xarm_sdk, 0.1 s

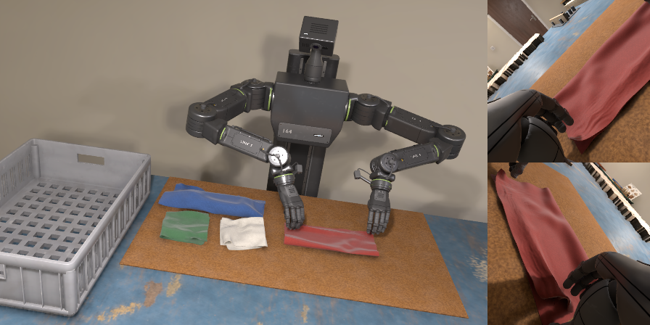R 522 -14 23, 1 0 -100, 82 57 1, 42, tips 12 12 104, 18 67 105, 3 67 105, -10 67 102, -24 69 92. L 491 229 28, 10 -1 -99, -99 9 -10, 46, tips 12 -10 105, 17 -69 105, 3 -68 105, -11 -69 102, -23 -71 92. Base. Camera 1856 -92 807, -91 -6 -41, -11 99 10
right.set_servo_cartesian([521.6, -14.5, 23.2, 179.6, 0.1, 124.8])
right.set_gripper_position(447)
right.move_thumb(12.4, 12.0, 104.2)
right.move_index(17.9, 67.1, 105.0)
right.move_middle(3.4, 66.9, 105.2)
right.move_ring(-10.5, 66.8, 102.3)
right.move_little(-23.6, 68.7, 91.7)
left.set_servo_cartesian([490.5, 229.0, 27.7, -174.2, -0.1, -95.4])
left.set_gripper_position(489)
left.move_thumb(12.2, -9.6, 104.7)
left.move_index(17.4, -68.8, 105.0)
left.move_middle(3.0, -68.3, 105.1)
left.move_ring(-10.6, -68.7, 102.0)
left.move_little(-22.8, -71.0, 92.2)
base.move(0.0, 0.0, 0.0)

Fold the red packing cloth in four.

right.set_servo_cartesian([520.2, -15.9, 23.5, 180.2, 0.2, 124.8])
right.set_gripper_position(449)
right.move_thumb(12.3, 11.2, 104.2)
right.move_index(18.0, 67.0, 105.0)
right.move_middle(3.8, 67.1, 104.7)
right.move_little(-23.6, 68.8, 91.7)
left.set_servo_cartesian([488.5, 229.9, 28.9, -174.9, -0.2, -94.9])
left.set_gripper_position(488)
left.move_thumb(12.2, -9.7, 104.7)
left.move_index(17.3, -69.2, 105.2)
left.move_middle(3.0, -68.4, 105.1)
left.move_ring(-10.8, -68.1, 102.2)
left.move_little(-22.7, -71.0, 92.2)
